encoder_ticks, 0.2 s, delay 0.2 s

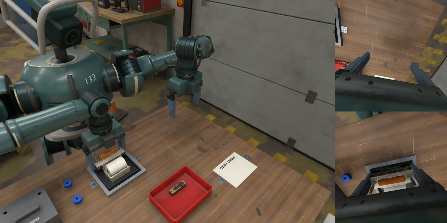R joints 103 10 -89 113 -77 88 -90, 302 35 32, 0 0 -100, -23 97 0, 99. L joints 144 77 -113 125 117 -108 64, 305 323 135, 0 1 -100, -25 97 1, 110. Torso joints 262. Base. Camera 843 -44 586, -71 39 -59, 49 87 0
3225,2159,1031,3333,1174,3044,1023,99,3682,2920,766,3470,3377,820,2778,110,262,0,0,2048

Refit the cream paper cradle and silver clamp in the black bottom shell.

3225,2158,1030,3334,1172,3043,1026,110,3682,2921,766,3470,3377,820,2778,110,262,0,0,2048
